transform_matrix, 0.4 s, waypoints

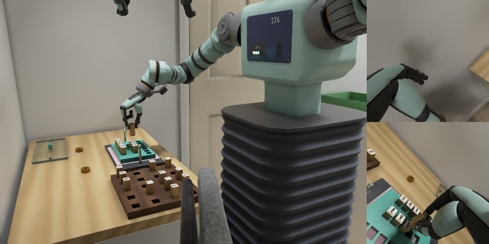R 422 -263 92, 0 0 -100, 100 -4 0, 5, tips 13 27 104, 13 50 106, 6 38 53. L 498 266 402, 0 0 -100, -100 0 0, 81, tips 13 10 103, 18 -89 104, 3 -90 105. Base. Camera 638 671 350, -39 -89 -25, -92 40 -1
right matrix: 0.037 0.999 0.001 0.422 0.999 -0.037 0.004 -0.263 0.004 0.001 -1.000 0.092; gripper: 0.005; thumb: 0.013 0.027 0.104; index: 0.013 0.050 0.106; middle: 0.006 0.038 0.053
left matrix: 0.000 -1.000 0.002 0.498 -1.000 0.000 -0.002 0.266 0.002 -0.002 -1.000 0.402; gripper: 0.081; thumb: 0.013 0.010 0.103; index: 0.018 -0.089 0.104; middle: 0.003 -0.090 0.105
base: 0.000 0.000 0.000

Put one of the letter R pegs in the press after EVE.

right matrix: 0.039 0.999 0.002 0.426 0.999 -0.039 0.000 -0.285 0.000 0.002 -1.000 0.055; gripper: 0.000; thumb: 0.014 0.041 0.099; index: 0.015 0.036 0.100; middle: 0.006 0.038 0.052
left matrix: 0.000 -1.000 0.002 0.498 -1.000 0.000 -0.001 0.266 0.001 -0.002 -1.000 0.402
